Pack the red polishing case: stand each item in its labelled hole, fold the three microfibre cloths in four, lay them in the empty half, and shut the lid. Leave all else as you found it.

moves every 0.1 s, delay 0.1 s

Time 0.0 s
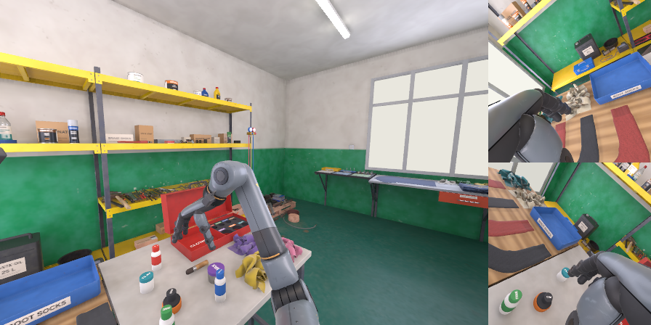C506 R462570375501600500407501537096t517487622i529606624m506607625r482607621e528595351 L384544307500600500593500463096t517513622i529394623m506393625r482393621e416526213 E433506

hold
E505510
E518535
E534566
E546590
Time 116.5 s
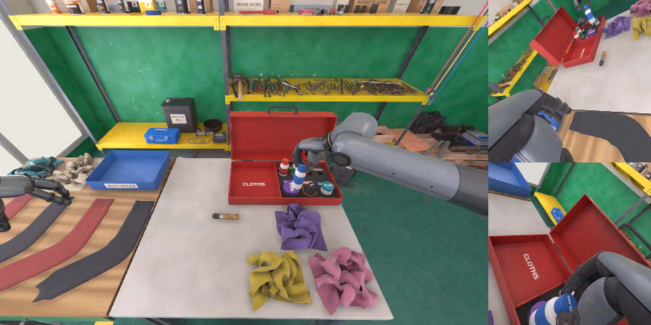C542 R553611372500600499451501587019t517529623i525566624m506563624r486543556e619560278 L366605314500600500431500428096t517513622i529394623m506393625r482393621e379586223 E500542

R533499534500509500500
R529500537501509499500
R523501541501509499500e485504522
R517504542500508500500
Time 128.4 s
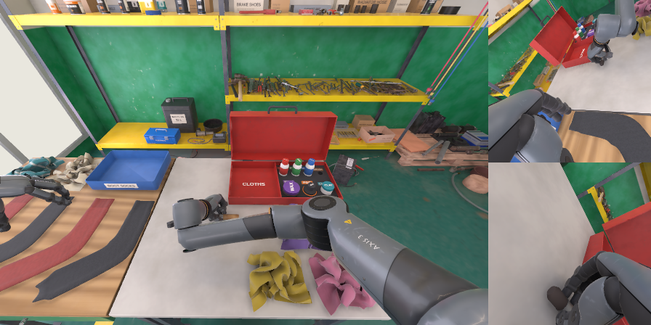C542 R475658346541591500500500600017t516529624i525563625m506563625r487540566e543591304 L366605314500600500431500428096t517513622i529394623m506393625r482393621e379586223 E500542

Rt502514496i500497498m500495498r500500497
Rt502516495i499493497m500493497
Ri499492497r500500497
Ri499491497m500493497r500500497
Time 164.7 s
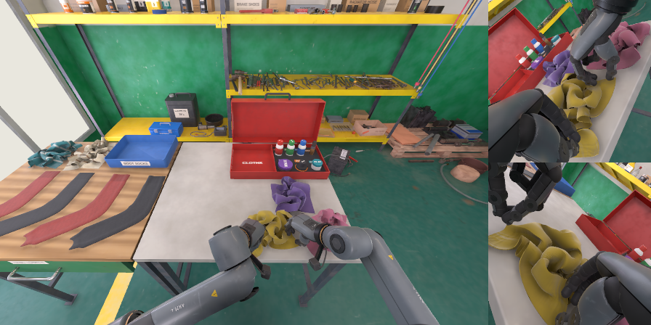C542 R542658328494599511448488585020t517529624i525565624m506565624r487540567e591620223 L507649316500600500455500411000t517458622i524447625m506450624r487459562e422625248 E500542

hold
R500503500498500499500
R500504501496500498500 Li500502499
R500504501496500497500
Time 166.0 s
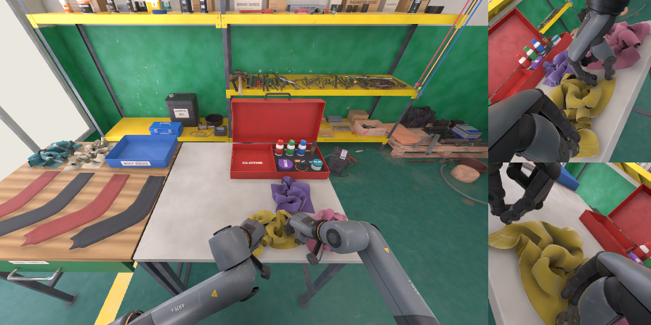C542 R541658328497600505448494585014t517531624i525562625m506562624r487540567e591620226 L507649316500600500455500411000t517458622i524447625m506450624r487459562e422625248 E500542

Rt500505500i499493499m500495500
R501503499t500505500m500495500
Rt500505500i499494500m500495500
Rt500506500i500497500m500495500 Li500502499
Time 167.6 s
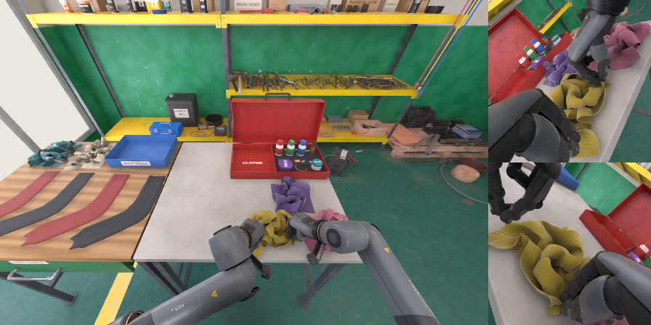C542 R542658328497600505448494585000t517544623i524556625m506548624r487540561e591620226 L507649316500600500455500411000t516458622i524447625m506450624r487459562e422625248 E500542

hold
Rr500501498
Rr500501498
hold
Rr500501499
hold
R501502499r500501499
R501500499
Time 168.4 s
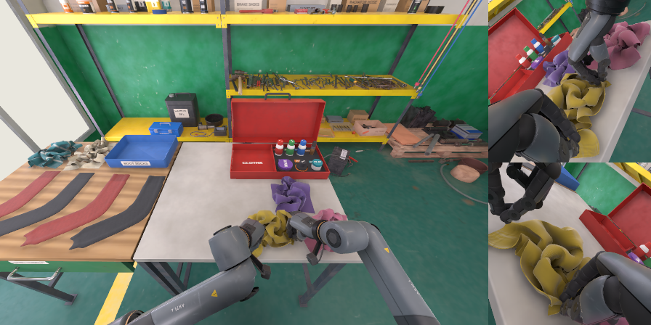C542 R542658328497600505448494585000t517544623i524556625m506548624r487542557e591620226 L507649316500600500455500411000t516458622i524447625m506450624r487459562e422625248 E500542

R501496499
R501492500
R501488500
R502486500
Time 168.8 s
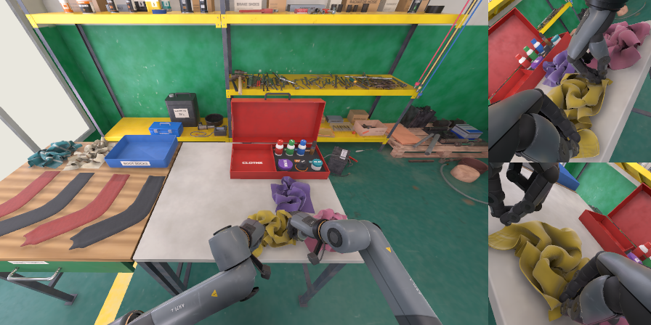C542 R542656328498600505448495585000t517545623i524556625m506548624r486542556e592620227 L507649316500600500455500411000t516458622i524447625m506450624r487459562e422625248 E500542

R502486500i499485494
R501488500
R501491500
R501494501
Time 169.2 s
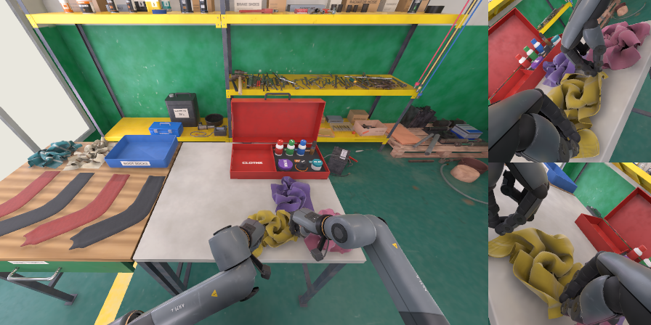C542 R543650328497600504448495585000t517545623i524556625m506548624r486542556e593620228 L507649316500600500455500411000t516458622i524447625m506450624r487459562e422625248 E500542

hold
R500499500
hold
hold
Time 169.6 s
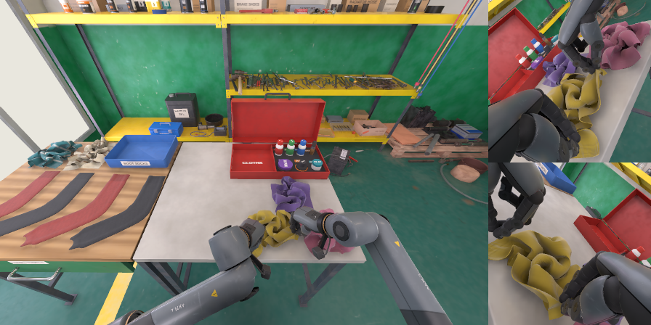C542 R543649328498600505448495585000t517545623i524556625m506548624r486542556e593620228 L507649316500600500455500411000t516458622i524447625m506450624r487459562e422625248 E500542

hold
hold
hold
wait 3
R500497500 L498497501
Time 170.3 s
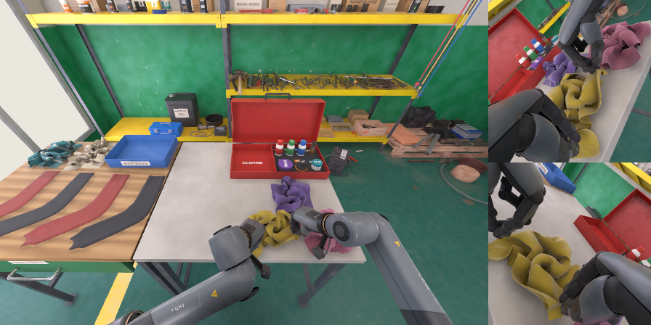C542 R543649328498600505448495585000t516545623i524556625m506548624r486542556e593620228 L507649316500600500455500411000t516458622i524447625m506450624r487459562e422625248 E500542

R500494500500499500500 L496494502500501500500
R500488500499498500500 L494488503
R500483501499496500500 L491483504500501500500
R499479501499495500500 L487479505500502500500
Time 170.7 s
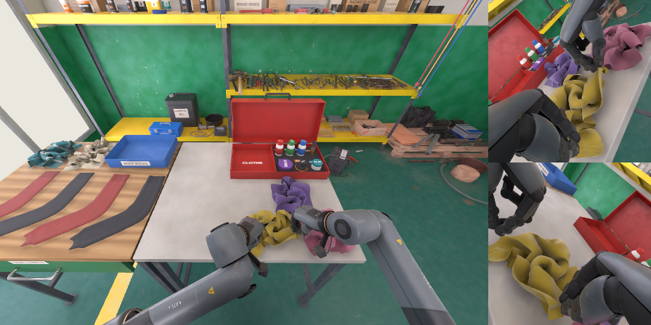C542 R543644328497600504445496583000t516545623i524556625m506548624r486542556e594619231 L504644317500600500454500411000t516458622i524447625m506450624r487459562e421625249 E500542

R499476501499495499500e510495516 L486476506
R500474501499495499500 L486475506500502500500
R500474501499495500500 L486475506
R499475502498495500500 L486475506500501501500
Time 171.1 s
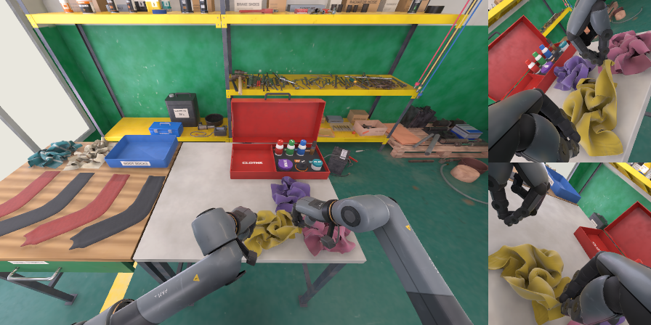C542 R543633328498600502438497579000t516545623i524555625m506548624r486542556e598617238 L498633320501600500452500412000t516458622i524447625m506450624r487459562e418623252 E500542

R497475502498495499500 L485475507500502501500
R495476502499496499500 L484476507
R494476502499496499500 L483477506499501500500e493494510
R491477503499497500500 L482478507500501500500
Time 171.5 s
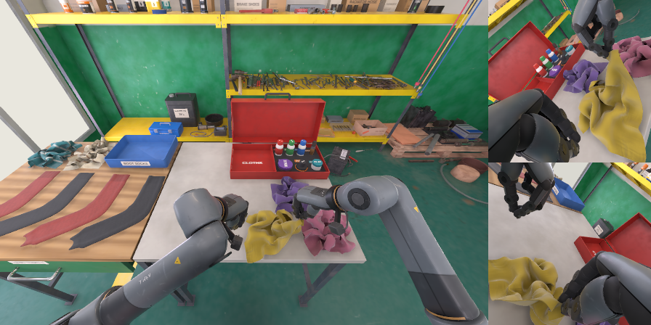C542 R541624329499600501434499575000t516545623i524555625m506548624r486542556e599615247 L492624322500600500450500413000t516458622i524447625m506450624r487459562e416620256 E500542

R488478504500498500500 L481480508500502500500
R485480505500498500500 L480481507
R483481505499498500500 L478482507
R482482505 L478483507500501501500
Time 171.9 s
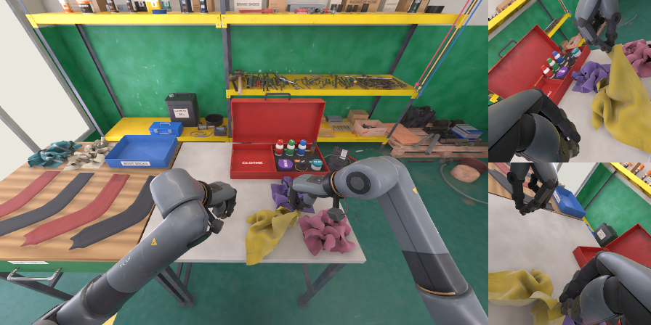C542 R536614331500600500431500572000t516545623i524555625m506548624r486542556e598614259 L483615325500600500448500414000t516458622i524447625m506450624r487459562e412618258 E500542

R482483505500499500500 L478483508
R482484505 L477483508
R481484504500499500500e485500523 L477483508500501500500
R481483505e477504522 L478483507
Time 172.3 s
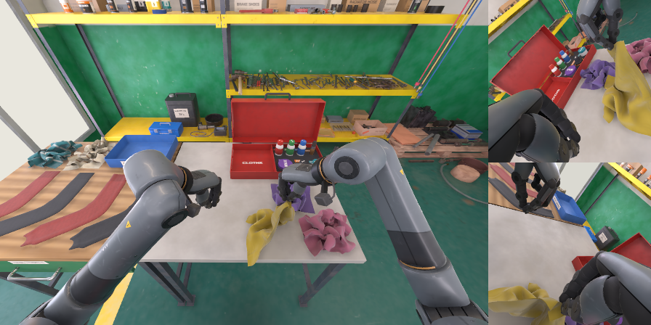C542 R528607333500600500430500571000t516545623i524555625m506548624r486542556e593612269 L473607328500600500447500415000t516458622i524447625m506450624r487459562e410616260 E500542

R481484505500499501500e473505521 L477484507
R481484505e472503520 L477484508
R481484505500499500500e472501520 L477483508500501501500
R482484504e473499520 L477483508
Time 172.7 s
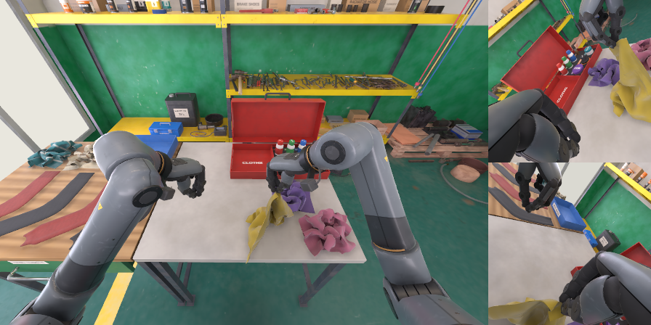C542 R518599335499600499429500570000t516545623i524555625m506548624r486542556e580614278 L461599332500600500446500416000t516458622i524447625m506450624r487459562e408614263 E500542

R482484504e474497519 L477484508e482485505
R481483505501499500500e475495518 L478483508500501500500e470476502
R481484505e476494516 L478484507e470474500
R483486504500499500500e478494514 L480485506e476478499
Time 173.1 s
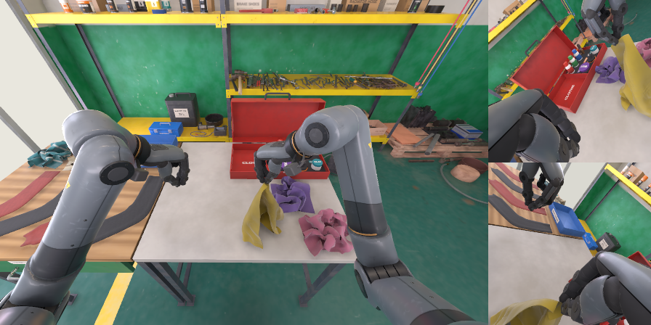C542 R510591337499600500428500570000t516545623i524555625m506548624r486542556e569612286 L451591335500600500445500416000t516458622i524447625m506450624r487459562e398605264 E500542

R486487503e482493512 L483487505e486485500
R491491502e488495508 L488491504
R495495502e493497504 L493494503500501500500
R498497501e497499502
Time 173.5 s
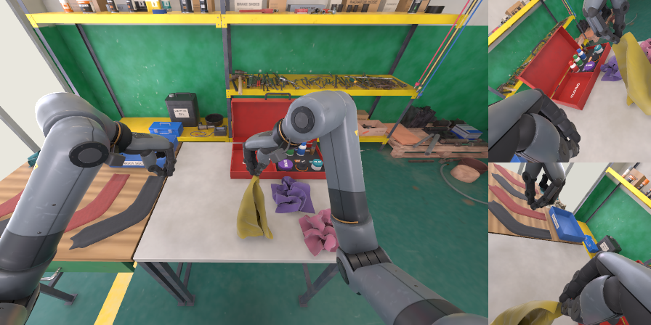C542 R505587338500600500428500569000t516545623i524555625m506548624r486542556e563610289 L445587337500600500444500417000t516458622i524447625m506450624r487459562e394601264 E500542

R500499500 Li500502500
hold
hold
hold
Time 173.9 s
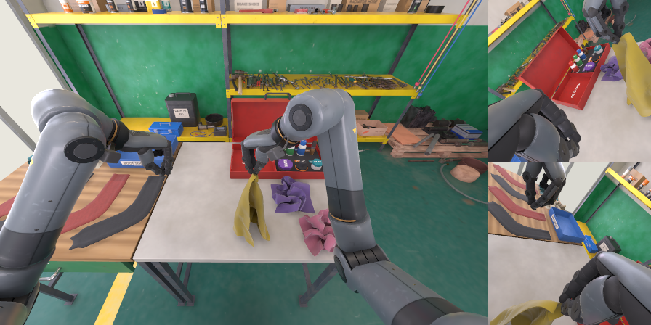C542 R505587338500600500428500569000t516545623i524555625m506548624r486542556e563609290 L445587337500600500444500417000t516458622i524447625m506450624r487459562e394601265 E500542

Li500502499
Lt500497499
hold
hold
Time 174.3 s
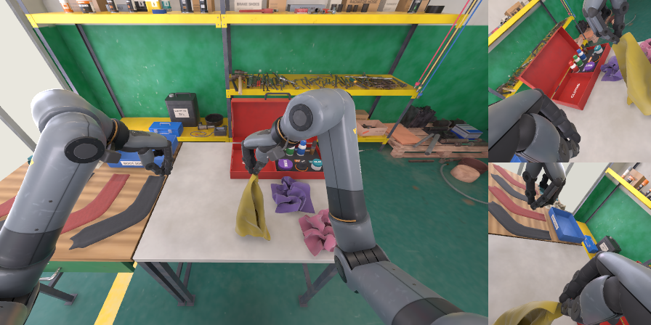C542 R505587338499600500428500569000t516545623i524555625m506548624r486542556e563610290 L445587337500600500444500417000t516458622i524447625m506450624r487459562e394601265 E500542

hold
hold
hold
hold
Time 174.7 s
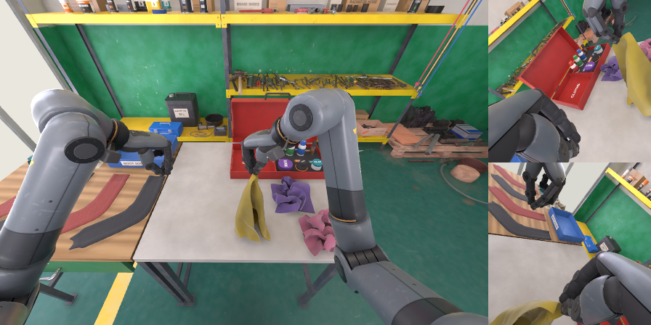C542 R505587338499600500428500569000t516545623i524555625m506548624r486542556e563610290 L445587337500600500444500417000t516458622i524447625m506450624r487459562e394601265 E500542

hold
hold
hold
hold
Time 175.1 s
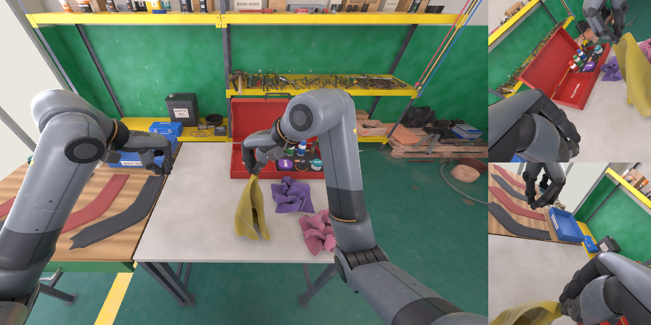C542 R505587338499600500428500569000t516545623i524555625m506548624r486542556e563610290 L445587337500600500444500417000t516458622i524447625m506450624r487459562e394601265 E500542

hold
hold
hold
hold
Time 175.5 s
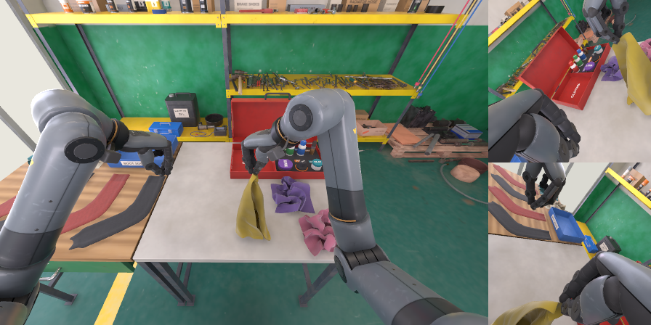C542 R505587338499600500428500569000t516545623i524555625m506548624r486542556e563610290 L445587337500600500444500417000t516458622i524447625m506450624r487459562e394601265 E500542

hold
hold
hold
hold
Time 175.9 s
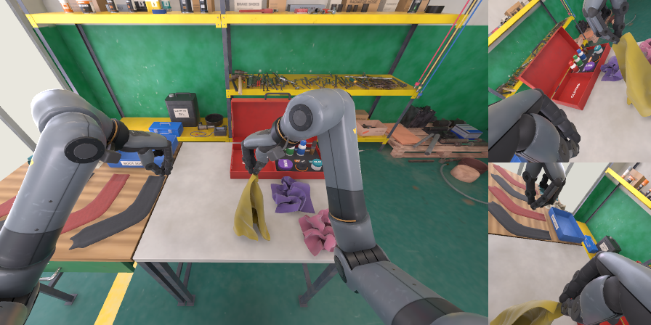C542 R505587338499600500428500569000t516545623i524555625m506548624r486542556e563610290 L445587337500600500444500417000t516458622i524447625m506450624r487459562e394601265 E500542

hold
hold
hold
hold
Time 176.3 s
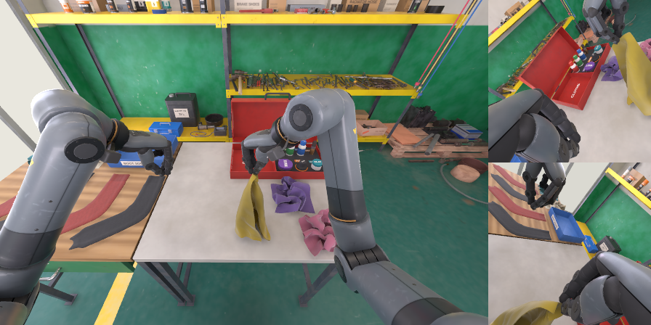C542 R505587338499600500428500569000t516545623i524555625m506548624r486542556e563610290 L445587337500600500444500417000t516458622i524447625m506450624r487459562e394601265 E500542

Lt500498499
hold
hold
hold
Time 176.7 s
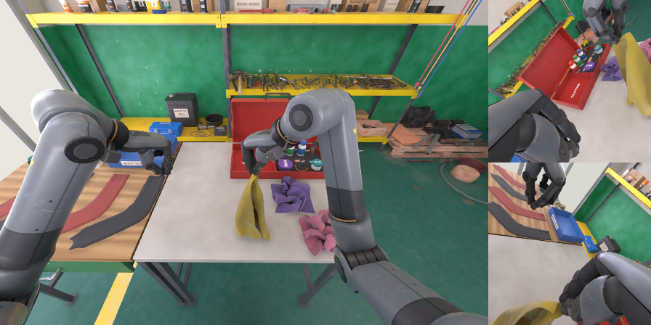C542 R505587338499600500428500569000t516545623i524555625m506548624r486542556e563610290 L445587337500600500444500417000t516458622i524447625m506450624r487459562e394601265 E500542

hold
hold
hold
hold
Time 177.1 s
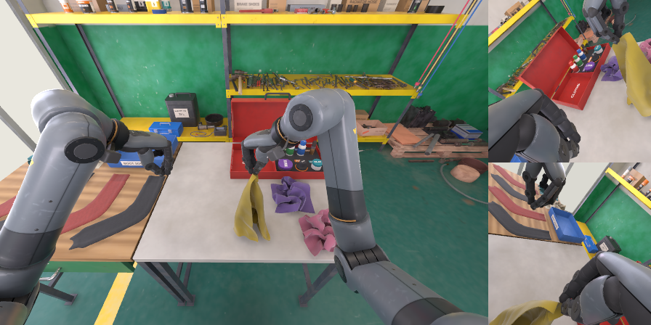C542 R505587338499600500428500569000t516545623i524555625m506548624r486542556e563610290 L445587337500600500444500417000t516458622i524447625m506450624r487459562e394601265 E500542

hold
hold
hold
hold
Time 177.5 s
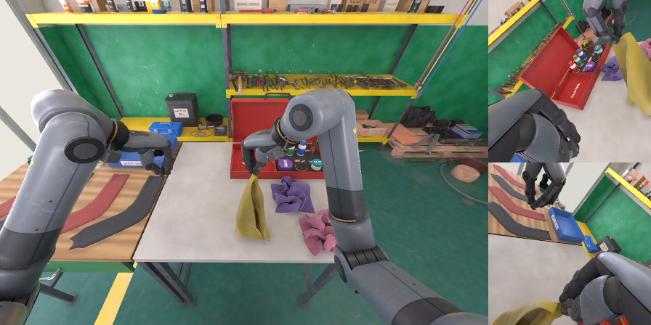C542 R505587338499600500428500569000t516545623i524555625m506548624r486542556e563610290 L445587337500600500444500417000t516458622i524447625m506450624r487459562e394601265 E500542

Lt500497500
hold
hold
hold
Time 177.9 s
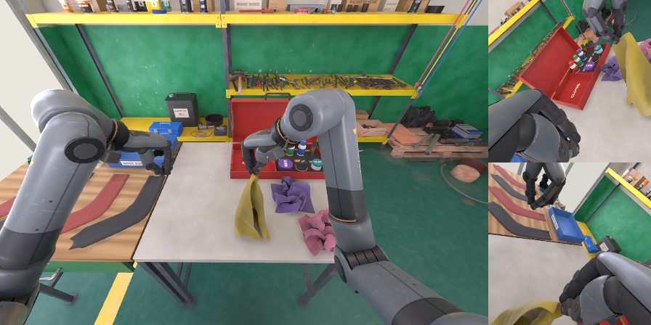C542 R505587338499600500428500569000t516545623i524555625m506548624r486542556e563610290 L445587337500600500444500417000t516458623i524447625m506450624r487459562e394601265 E500542

hold
hold
hold
hold
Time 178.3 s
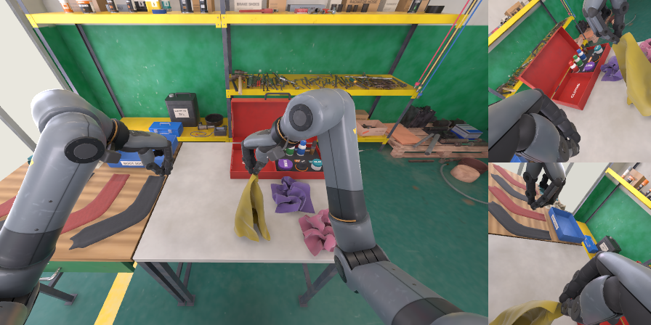C542 R505587338499600500428500569000t516545623i524555625m506548624r486542556e563610290 L445587337500600500444500417000t516458623i524447625m506450624r487459562e394601265 E500542

hold
hold
hold
hold
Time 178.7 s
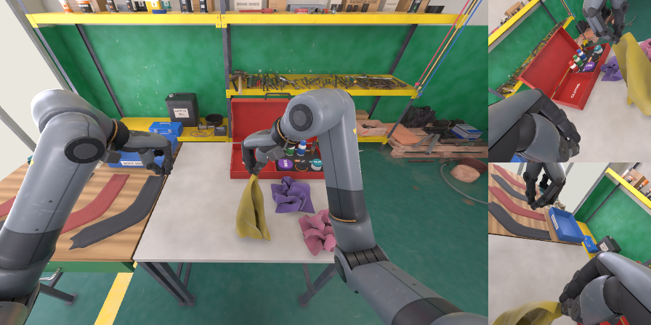C542 R505587338499600500428500569000t516545623i524555625m506548624r486542556e563610290 L445587337500600500444500417000t516458623i524447625m506450624r487459562e394601265 E500542

hold
hold
hold
hold
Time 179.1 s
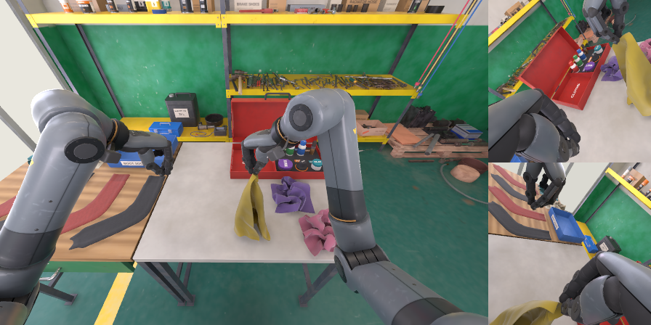C542 R505587338499600500428500569000t516545623i524555625m506548624r486542556e563610290 L445587337500600500444500417000t516458623i524447625m506450624r487459562e394601265 E500542

hold
R499500502 L500502500t500498499
R499500505500499500500 L500504500500499500500t499503499i500498500m500497500r500500501
R498500509e505494505 L501508500t499513501i501488501m500487501r500501503
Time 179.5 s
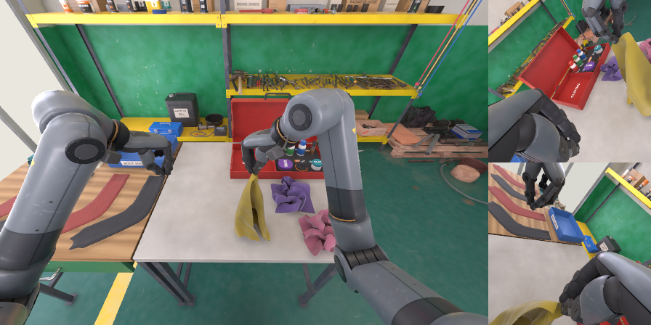C542 R505587339500600500427500569000t516545623i524555625m506548624r486542556e563609290 L445588337500600500445500417000t516458623i524447625m506449624r487459562e394601264 E500542

R498501513500499500500 L503512499t499522501i502482501m500483501r500501505
R497502516500498500500 L504515499500499500500t500519500i502484500m500482500
R496502518500497500500 L503517500t500511500i501490499
R496504518e504492507 L503517500500499500500t501504500m500494500
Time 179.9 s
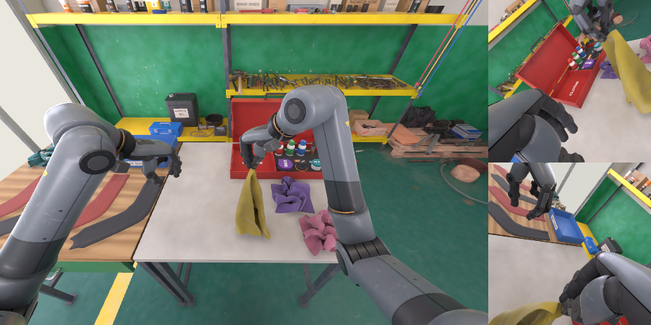C542 R503588346500600499425500566000t516545623i524555625m506548624r486542556e563606293 L446594337500600500446500416034t516479623i526429625m506429624r487460566e394603260 E500542

R497507518501498500500e510492506 L504518500500499500500
R498510515501498500500e507496502 L504517500
R498514512 L504517499500499500500
R498517510500499500500 L503517499500498500500t500499500
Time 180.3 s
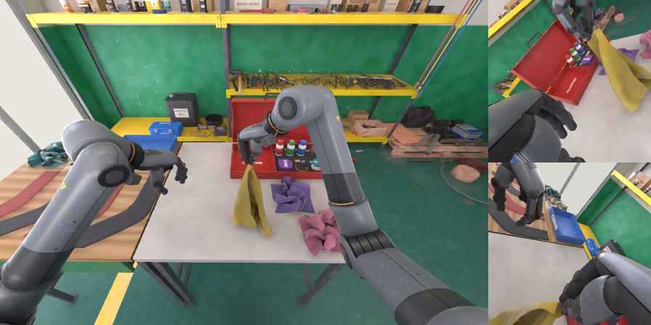C542 R502593353500600500424500565000t516545623i524555625m506548624r486542556e566604294 L448602337500600500447499415037t516480623i526427625m506427625r487460567e395606256 E500542

R499518508500498500500 L504517499i500501500
R499518508 L505517499501499500500
R499518508501499500500 L506517499501499500500
R499518508 L508515499500498500500
